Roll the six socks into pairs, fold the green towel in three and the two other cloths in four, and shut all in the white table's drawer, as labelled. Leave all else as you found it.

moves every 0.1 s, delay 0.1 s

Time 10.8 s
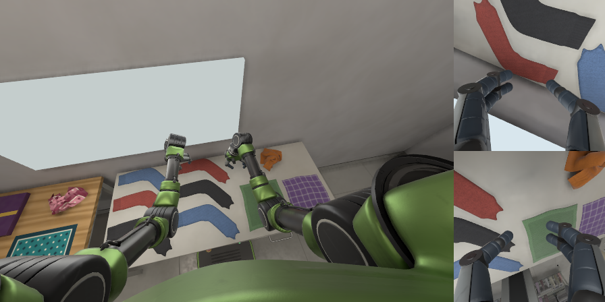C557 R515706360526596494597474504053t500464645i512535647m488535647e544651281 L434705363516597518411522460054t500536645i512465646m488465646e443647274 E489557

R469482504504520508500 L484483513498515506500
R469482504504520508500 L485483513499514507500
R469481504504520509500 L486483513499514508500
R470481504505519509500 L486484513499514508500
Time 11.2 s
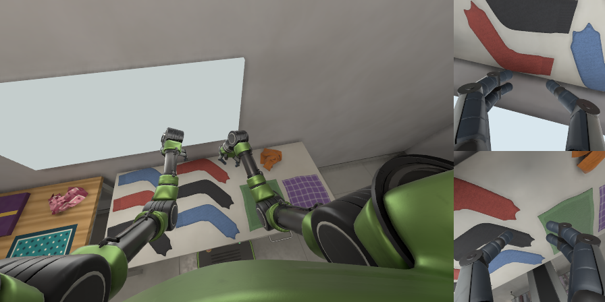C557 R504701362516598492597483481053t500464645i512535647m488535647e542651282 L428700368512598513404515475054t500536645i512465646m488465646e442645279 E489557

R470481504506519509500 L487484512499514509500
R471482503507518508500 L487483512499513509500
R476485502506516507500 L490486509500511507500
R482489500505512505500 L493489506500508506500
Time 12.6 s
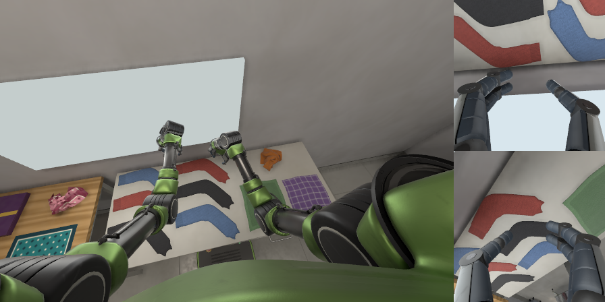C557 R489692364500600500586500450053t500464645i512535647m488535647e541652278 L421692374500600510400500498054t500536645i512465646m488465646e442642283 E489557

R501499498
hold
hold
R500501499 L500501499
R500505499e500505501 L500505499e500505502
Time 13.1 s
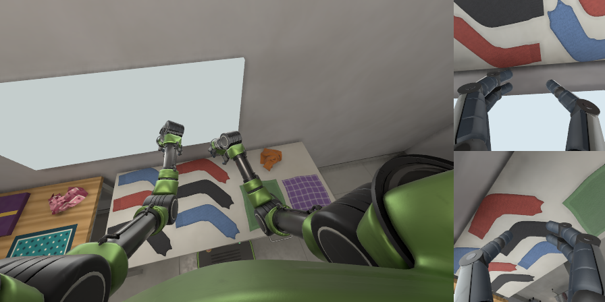C557 R489692364500600500586500450053t500464645i512535647m488535647e541652278 L421692374500600510400500498054t500536645i512465646m488465646e442643283 E489557

R500511499e500512501 L500511499e500511502
R501519499e500520501 L500519499e500519502
R501526499e500524501 L500525499e500524502
R501532499e500527500 L500532499e500526501
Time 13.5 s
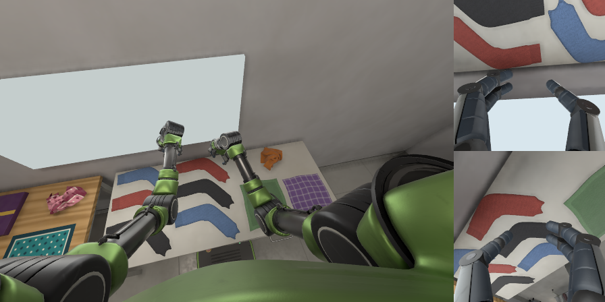C557 R489692364500600500586500450053t500464645i512535647m488535647e541651278 L421692374500600510400500498054t500536645i512465646m488465646e442642283 E489557

R500531499e500527500 L500531499e500527501
R500529499e500527501 L501529499e500527501
R500527499e499527501 L501526499e500527502
R500527499e500527501 L501526499e500527502
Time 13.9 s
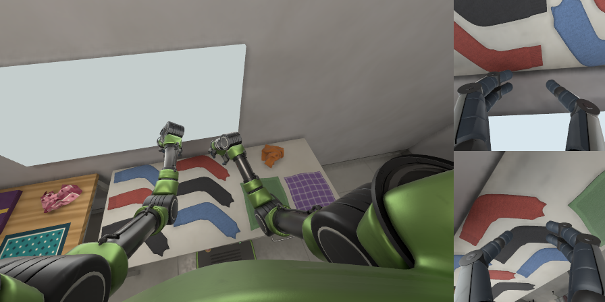C557 R489693364500600500586500450053t500464645i512535647m488535647e541651278 L421693374500600510400500498054t500536645i512465646m488465646e442641282 E489557

R500527499e500527501 L500527499e500527502
R500527499e500527501 L500527499e500527501
R500526499e500527501 L500527499e500527501
R501526499e500527501 L500526499e500527501
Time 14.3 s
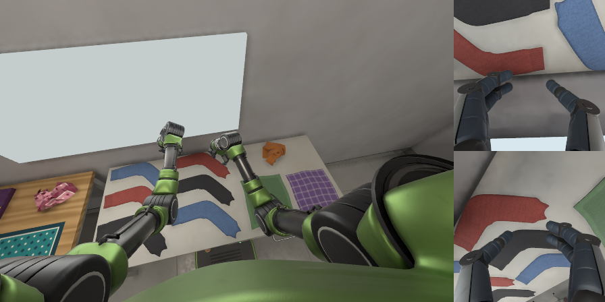C557 R489693364500600500586500450053t500464645i512535647m488535647e541652278 L421694374500599510400500498054t500536645i512465646m488465646e442643283 E489557

R501527499e500527501 L500527499e500527501
R501527499e500527501 L500527499e500527501
R500526499e499527501 L500526499e500527501
R500526499e499527501 L500526499e500527501
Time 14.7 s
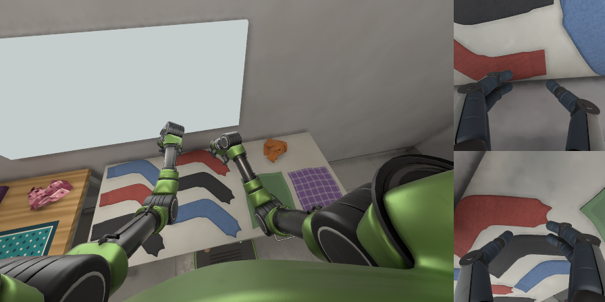C557 R489693364500600500586500450053t500464645i512535647m488535647e541651278 L421694374500599510400500498054t500536645i512465646m488465646e442641283 E489557

R500525499e499527501 L501524499e500527501
R500522499e499527502 L501521499e500527502
R500516499e499522502 L501515499e500521502
L500508499
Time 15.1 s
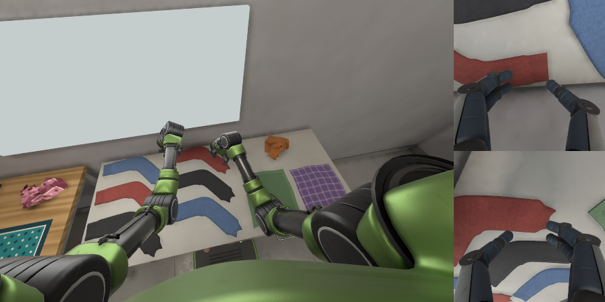C557 R489692364500600500586500450053t500464645i512535647m488535647e541652278 L421692374500600510400500498054t500536645i512465646m488465646e442643283 E489557

hold
hold
hold
R501504499500501500500 L500504501500499500500
R501508500 L500508503500498500500
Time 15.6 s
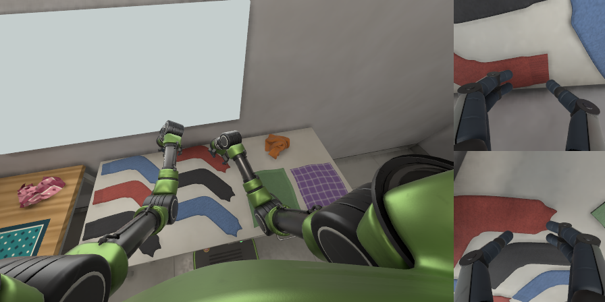C557 R489692364500600500586500450053t500464645i512535647m488535647e541652278 L421692374500600510400500498054t500536645i512465646m488465646e442643283 E489557

R501513500500502500500 L500513505500496500500
R501516500501503500500 L500516506499495500500
R501518500501503500500 L500518506499495500500
R500519500501503500500 L500519505500495500500
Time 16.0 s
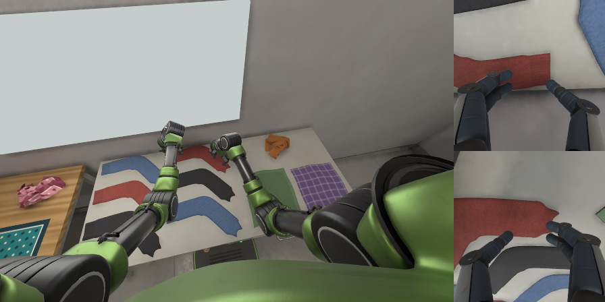C557 R489696364500600500585500447053t500464645i512535647m488535647e541652278 L421696376499600509400500493054t500536645i512465646m488465646e442641285 E489557

R500520500 L500519504500496500500
R500521500 L500520502500497500500
R501521499500501500500 L500520501
R501520499 L500519500
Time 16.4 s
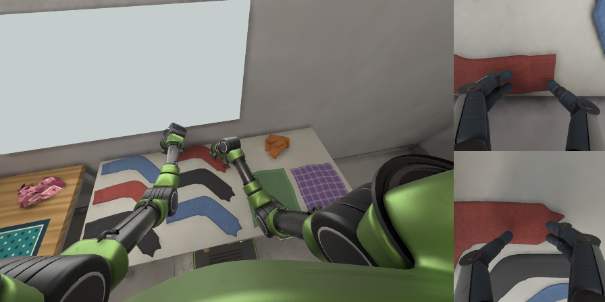C557 R489704365500600500584500446053t500464645i512535647m488535647e542652277 L421704378499600509401500489054t500536645i512465646m488465646e442639289 E489557

R501516499 L500516499
R500511499 L501511499
R500507499
L500506499
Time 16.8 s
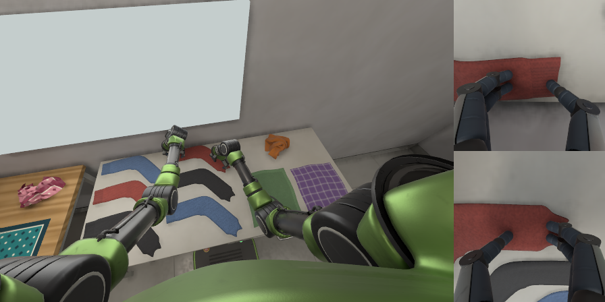C557 R489707365500600500584500445053t500464645i512535646m488535646e541652278 L421707379499600509401500489054t500537645i512466645m488465646e442638290 E489557

Rt500499501 Li500499502
hold
Rt500498501m500500501 Li500498502
Lt500499500i500498502
R501506499t500505500i500495500m500496500 L500505499t500495500i500504501m500505500
R501503499 L500503499
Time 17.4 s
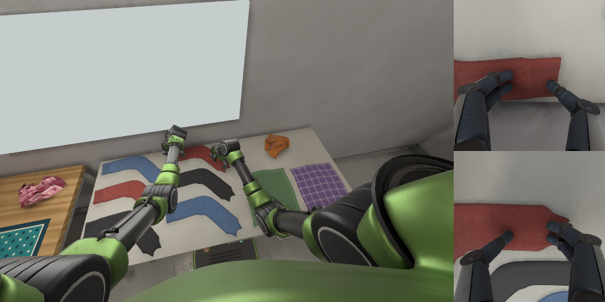C557 R489707366500600501584500445053t500465645i512536646m488535646e541652279 L421707379500600509401501489054t500537645i512466646m488465646e441638292 E489557

R501502499m500495500 L500502499
Rt500505500i500496501 Lt500495500i500504501m500505500
Rt500505500i500496501m500496501 Li500504501
R500502498t500505500i500496500m500496500 Lt500496500i500499500m500504500
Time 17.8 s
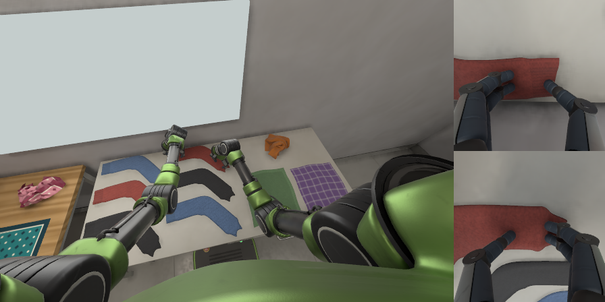C557 R489707365500600500584500445046t500469645i512532646m488532646e541652278 L421707379500600509401501489046t500532645i512467646m488470646e441638291 E489557

Rt500505500i500495500m500496500 Lt500496500m500504500
Rt500505500i500495500m500495500 Lt500496500i500499500m500504500
Rt500505500i500495500 Lt500496500i500499501m500504500
Rt500505500i500495500m500496500 Lt500496500m500504500
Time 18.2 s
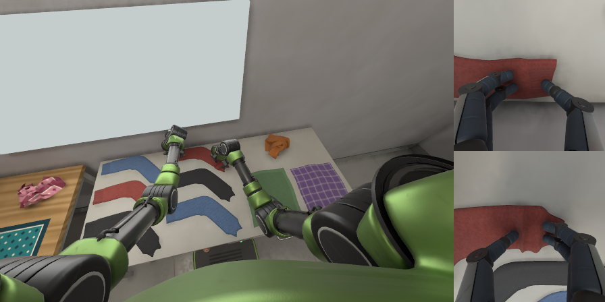C557 R489707365501600500584500445037t500474645i512528646m488528646e541652278 L421707379499600509401501489039t500527645i512467645m488474646e441638290 E489557

Rt500505500i500496500m500496500 L500502498t500496500m500504500
Rt500505500i500496500m500496500 Lt500496500m500504500
Rt500505500i500496500m500496500 Lt500496500m500504500
Rt500505500i500496501m500496501 Lt500496500m500504500
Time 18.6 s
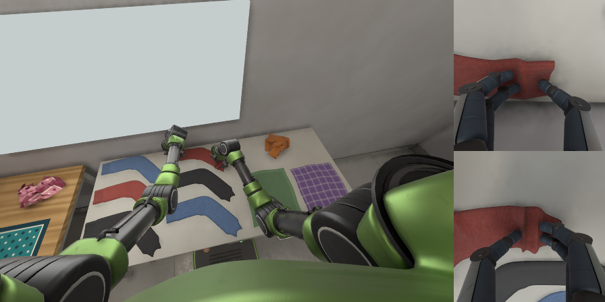C557 R489707365500600500584500445028t500479646i512524646m488524646e541652278 L421707379499600509401500489033t500523645i512467646m488479646e442638290 E489557

Rt500505500i500496501m500496501 Lt500496500m500504500
Rt500505500i500496500m500496500 Lt500496500m500504500
Rt500505500i500495500m500495500 Lt500496500m500504500
Rt500506500i500495500m500495500 Lt500496500m500504500
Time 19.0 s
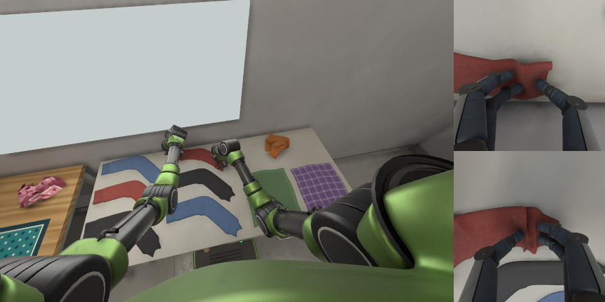C557 R489707365500600500584500445018t500485646i512519647m488520646e541652278 L421707379499600509401500488025t500518645i512467646m488484646e441638290 E489557

Rt500506500i500495500 Lt500496500m500504500
Rt500506499i500495500m500496500 Lt500496500m500505500
Rt500506499i500495500m500495500 Lt500496500m500505500
Rt500506499i500495500 Lt500496500m500505500
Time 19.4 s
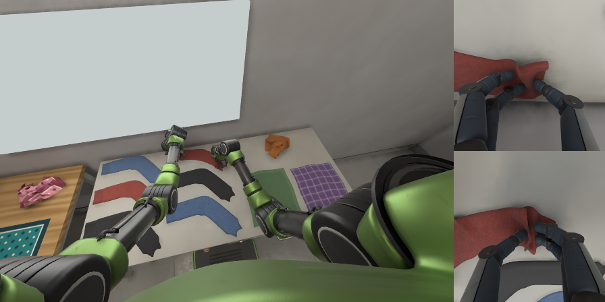C557 R489707365500600501584500445009t500489646i512515647m488515646e541652277 L421707379499600509401501488020t500514645i512467646m488487646e442638290 E489557

Rt500505500i500495500m500496500 Lt500496500m500505500
Rt500501500i500495500m500495500 Lt500496500m500505500
Ri500495500 Lt500496501m500505500
Rt500500499i500494500m500495500 Lt500496501m500506500
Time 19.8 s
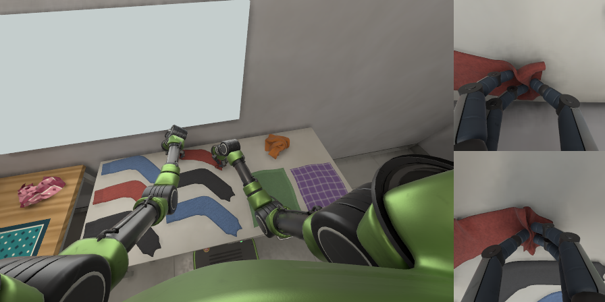C557 R489707365500600501584500445002t500492646i512511647m488512647e541652278 L421707379499600509401501489013t500509645i512467646m488492647e442638290 E489557

Ri500494500m500494500 Lt500495500m500506499
Ri500493499 Lt500494500m500507499
Ri500498499m500494499 Lt500493497i500505500m500507497
R500503499m500493499 Lt500484491i500513498m500515493
Rt500507497i500494498m500495498 Lt500475484i500521495m500523487
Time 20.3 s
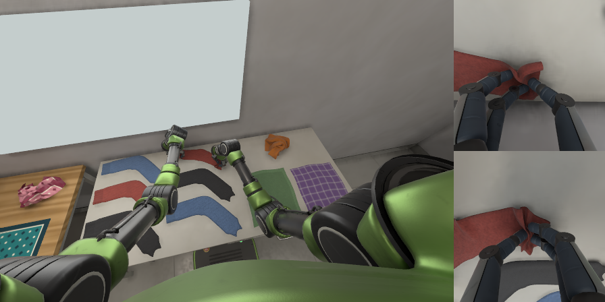C557 R489707365500600501584500445001t500489646i512506647m488508647e541652278 L421707379499600509401500489009t500506647i512467646m488493649e441638291 E489557

Rt500517492i500487494m500488494 Lt500474484i500520495m500525487
Rt500525486i500480490m500482490 Lt500476485
Rt500527484i500479489m500480489
Rt500526485m500481490 Lt500477486i500505499m500526487
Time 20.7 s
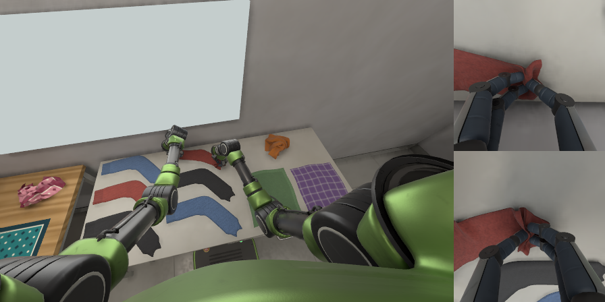C557 R489707365500600501584500445000t500490645i512505646m488506646e541652277 L421707379499600509401500488000t500502644i512485643m488493648e442638290 E489557

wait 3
Lt500476485
L500502498
R501500499 L500500498t500477486
R501499499 Lt500477486m500527487
L500499498i500505498
hold
R500499498
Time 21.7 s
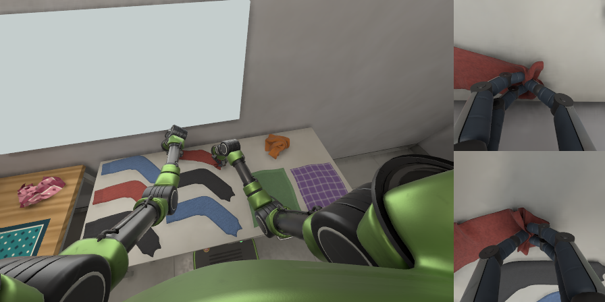C557 R489707365500600500584500445000t500490645i512505646m488506646e542652277 L421706378499600509401500488000t500501644i512485643m488492649e442638290 E489557

R500498498 Lt500478486i500506498
L501499499
R500497499 L500498499
R501495499 L500495499
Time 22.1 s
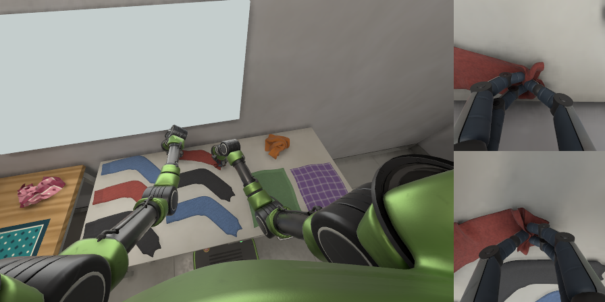C557 R489706364500600500584500445000t500491645i512505646m488506646e542652277 L421706378499600509401500488000t500500644i512485643m488492649e442638289 E489557

R501491499 L500491498
R501484498 L500484498
R501479498 L501478497
R500475498 L501475497
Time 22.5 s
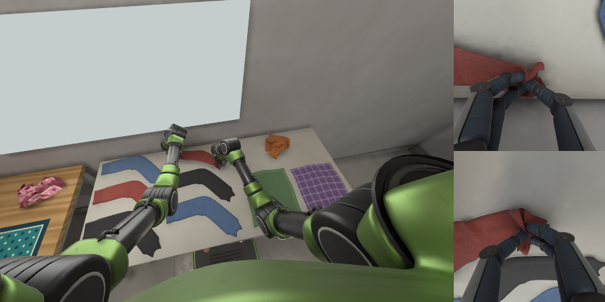C557 R489703364500600500584500445000t500491645i512505646m488506646e542652276 L421703378499600509401500488000t500500644i512485643m488492649e442639289 E489557

R500477498 L501477498
R500481498 L500481498
R501488498 L500487499
R501493499
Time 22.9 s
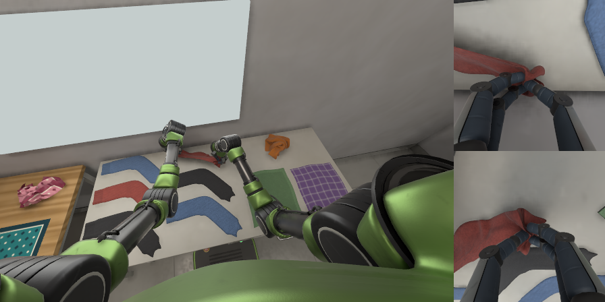C557 R489696364500600500584500445000t500491645i512505646m488506646e542652277 L421696377499600509401500489000t500500644i512485643m488492649e442639288 E489557

hold
L500498499
R500499499
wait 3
R500497499 L500497499
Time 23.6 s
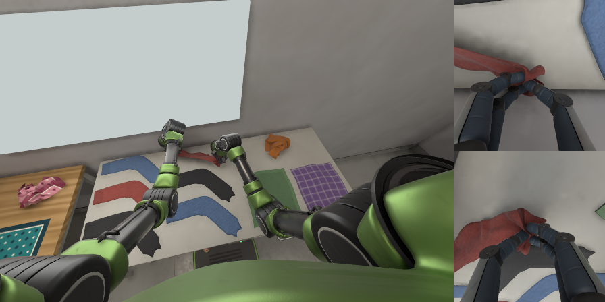C557 R489695364500600500584500445000t500491645i512505646m488506646e542652277 L421695377499600509401500488000t500500644i512485643m488492649e442639288 E489557

R500492499e500492501 L500491499e500491501
R500484499e500484501 L500484499e500483501
R501476499e500476501 L500476499e500475502
R501469499e500473502 L500469499e500472502
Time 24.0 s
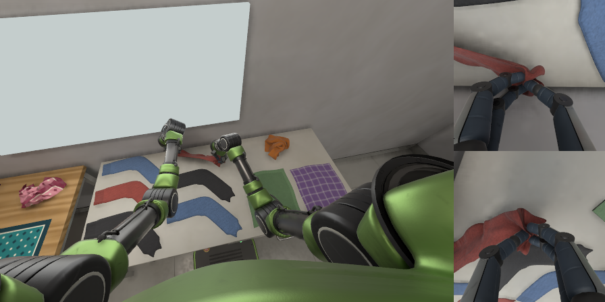C557 R489694364500600500584500445000t500491645i512505646m488506646e542652277 L421695377499600509401500488000t500500644i512485643m488492649e442639287 E489557

R501466499e499472502 L500466499e500472502
R500468499e499472502 L500467499e500472502
R500471499e499473502 L500471499e500472502
R500473499e500473502 L500472499e500472502
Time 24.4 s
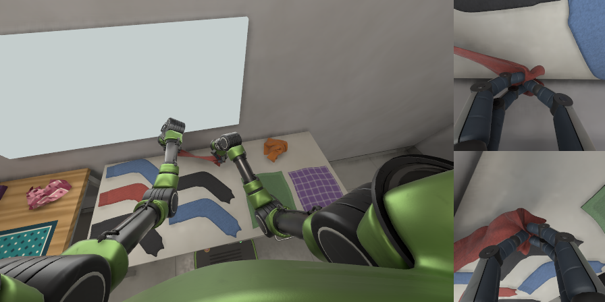C557 R489693364500600500584500445000t500491645i512505646m488506646e541652277 L421693377499600509401500488000t500500644i512485643m488492649e442639288 E489557

R500472499e500473502 L500473499e500472502
R501474499e500473501 L500474499e500472501
R501473499e500473501 L501473499e500472501
R501474499e500473501 L501473499e500472501
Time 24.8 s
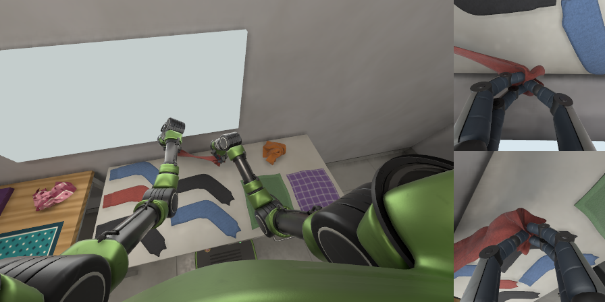C557 R489693364500600500584500445000t500491645i512505646m488506646e541652277 L421693377499600509401500488000t500500644i512485643m488492649e442639288 E489557

R500473499e500473501 L501473499e500472502
R500473499e500473501 L500473499e500472502
R500473499e500473501 L500473499e500472502
R500475499e500473501 L500475499e500472501
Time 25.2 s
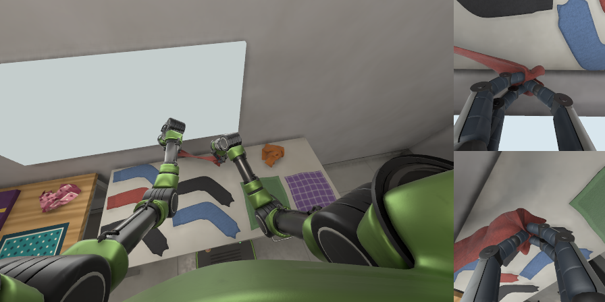C557 R489693364500600500584500445000t500491645i512505646m488506646e541653277 L421693377499600509401500488000t500500644i512485643m488492649e442641288 E489557

R501480499e500474501 L500480499e500473501
R501488499e500482501 L500488499e500481501
hold
hold
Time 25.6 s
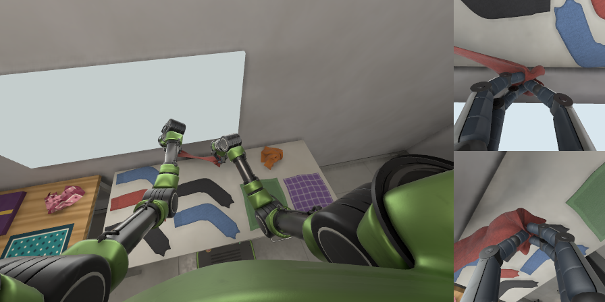C557 R489695364500600500584500445000t500491645i512505646m488506646e542652277 L421695377499600509401500489000t500500644i512485643m488492649e442639288 E489557

L500498499
R500498499
hold
hold
B500501500
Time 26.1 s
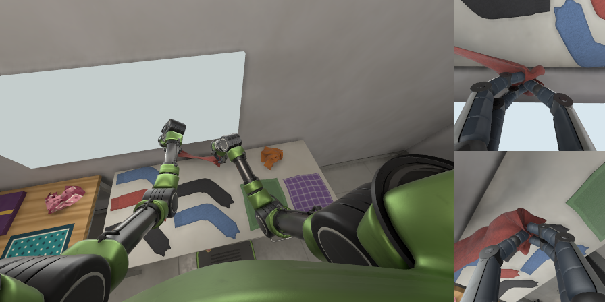C557 R489695364500600500584500445000t500491645i512505646m488506646e542652277 L421695377499600509401500488000t500500644i512485643m488492649e442639287 E489557

B498507500
B495517500
B491528500
B488538500
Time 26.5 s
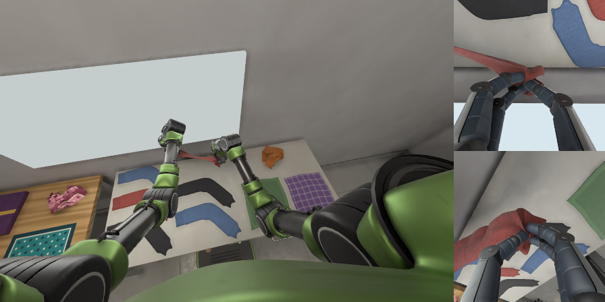C557 R488695363500600500584500445000t500491645i512505646m488506646e539652275 L420695376498600508401499488000t500500644i512485643m488492649e439639286 E489557

B485547500
B483555499
B481560499
B480564499
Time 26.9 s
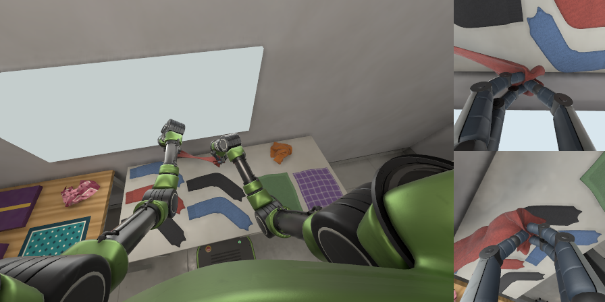C557 R489695363500600500584500445000t500491645i512505646m488506646e541652277 L421695377499600509401500488000t500500644i512485643m488492649e442640287 E489557

B480566500
B480567500
B480566500
B481563499
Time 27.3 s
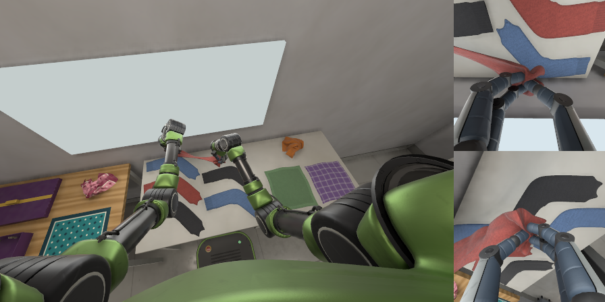C557 R489695364500600500584500445000t500491645i512505646m488506646e545652278 L421695377499600509401500488000t500500644i512485643m488492649e445639289 E489557

B482557499
B484550499
B487542500
B490533500
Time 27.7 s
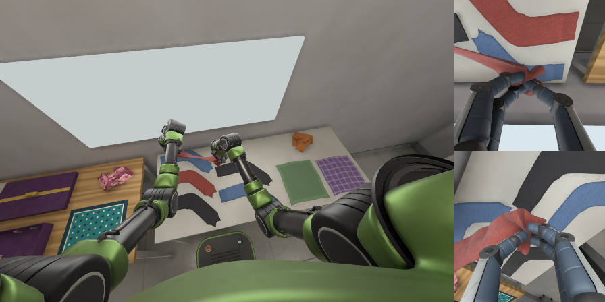C557 R490695364501600500584500445000t500491645i512505646m488506646e545652279 L422695378499600509401500488000t500500644i512485643m488492649e446639289 E489557

B493522500
B497511500
hold
hold
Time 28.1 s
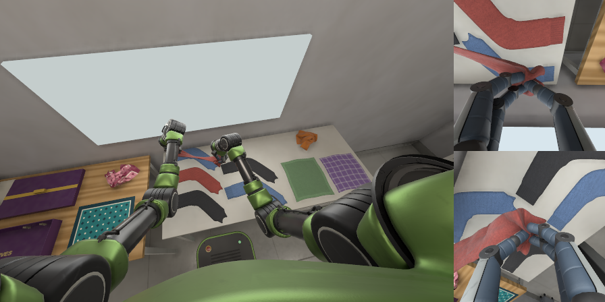C557 R490695364501600500584500445000t500491645i512505646m488506646e543652278 L422695378499600509401500489000t500500644i512485643m488492649e444639289 E489557

hold
hold
hold
hold
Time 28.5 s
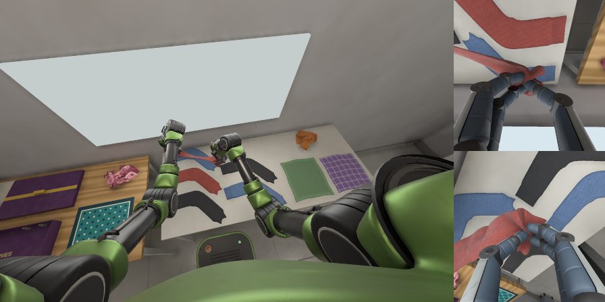C557 R489695363500600500584500445000t500491645i512505646m488506646e541652276 L421695377499600509401500488000t500500644i512485643m488492649e441639287 E489557

hold
hold
hold
hold
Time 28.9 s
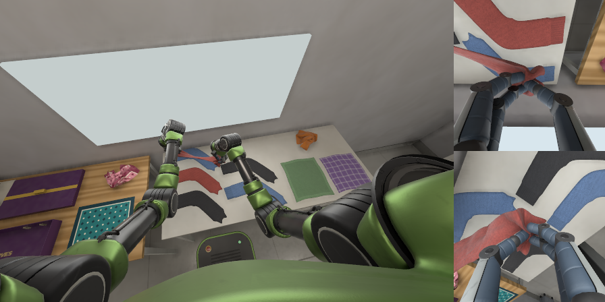C557 R489695364500600500584500445000t500491645i512505646m488506646e542652277 L421695377499600509401500488000t500500644i512485643m488492649e442639288 E489557

hold
hold
R495497502 L499497501499500500500
R489495506 L498494504498500500500
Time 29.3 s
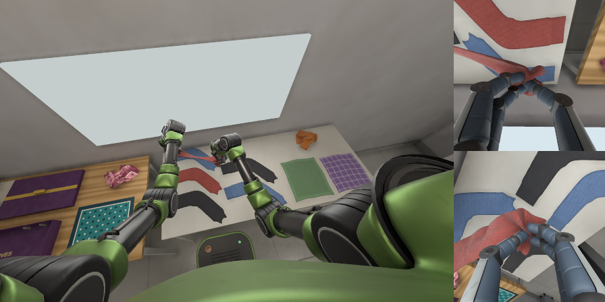C557 R489695364500600500584500445000t500491645i512505646m488506646e541652277 L421695377499600509401500488000t500500644i512485643m488492649e442639288 E489557

R482491511 L498491508497500500500
R477490514 L497489510496499499500
R474488516 L497488511495499499500t500478486
R474488516 L496488510495499499500
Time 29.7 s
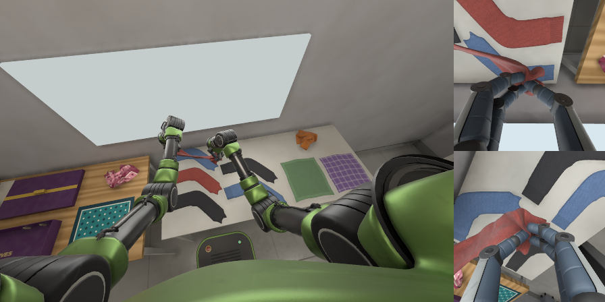C557 R483692368500600500584500445000t500491645i512505646m488506646e539651281 L420692380499600505401500488000t500500644i512485643m488492649e442637292 E489557

R478490513 L497489508
R484492509 L498492505497500500500
R492495504500500501500 L500495502
R497497501
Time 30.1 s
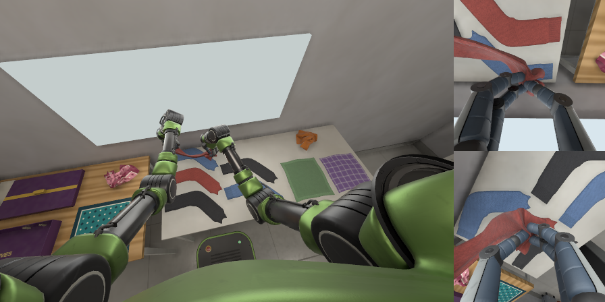C557 R477689372501600500584500445000t500491645i512505646m488506646e534648287 L419690382500600500401500487000t500500644i512485643m488492649e441632297 E489557

L501498499
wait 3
R500499499
R500500499 L500500499
R500504499e499505502 L500504499e500503502
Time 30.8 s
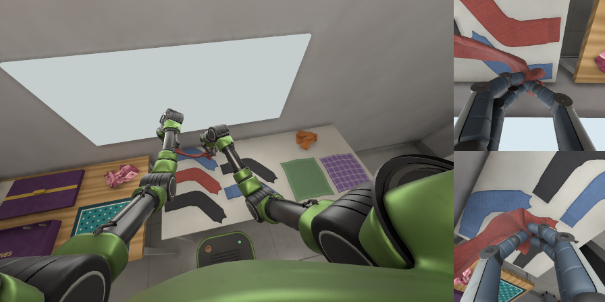C557 R476689372500600500584500445000t500491645i512505646m488506646e533647288 L419689383500600500401500487000t500500644i512485643m488492649e441631298 E489557

R501512499e499513502 L501512499e500511502
R501522499e499521502 L501522498e500520502
R501530499e500525501 L501530499e500524502
R500532499e500527501 L500531499e500525502
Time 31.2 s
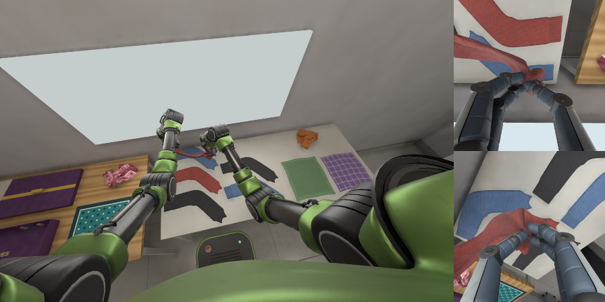C557 R476689373500600500584500445000t500491645i512505646m488506646e533646288 L419689383500600500401500487000t500500644i512485643m488492649e441630299 E489557

R500530499e499527501 L500530499e499525502
R500528499e499527501 L500527499e499525502
R501527499e499527502 L500527498e500526502
R501526499e499527502 L501526498e500526502
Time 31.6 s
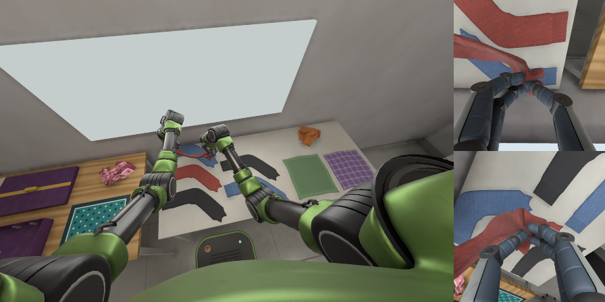C557 R476691372500600500584500445000t500491645i512505646m488506646e533646288 L419691383500600500401500487000t500500644i512485643m488492649e441630298 E489557

R501526499e499527502 L501526499e500526502
R500522499e499527502 L501522499e500526502
R500515499e499521502 L500515499e500521502
R500507499
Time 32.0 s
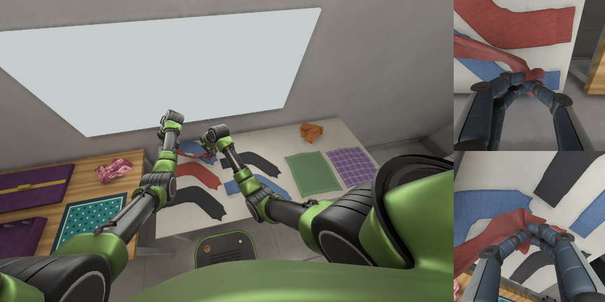C557 R476690372500600500584500445000t500491645i512505646m488506646e533647288 L419690383500600500401500487000t500500644i512485643m488492649e441631298 E489557

hold
hold
hold
hold
